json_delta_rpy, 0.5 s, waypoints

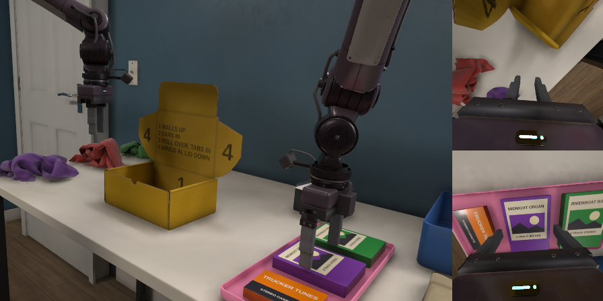R 368 -355 49, 0 0 -100, 100 -1 0, 108. L 335 308 182, 0 0 -100, -86 -51 0, 30. Base. Camera -201 -568 330, 78 60 -19, 62 -78 6

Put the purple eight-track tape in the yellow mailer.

{"right": {"position": {"x": 0.9, "y": -0.3, "z": -27.6}, "rotation": {"roll": -0.1, "pitch": -0.2, "yaw": -0.1}}, "left": {"position": {"x": 0.0, "y": 0.7, "z": 0.0}, "rotation": {"roll": -0.1, "pitch": 0.0, "yaw": 0.0}}, "base": {"forward": -0.1, "left": 0.0, "turn_left": 0.0}}
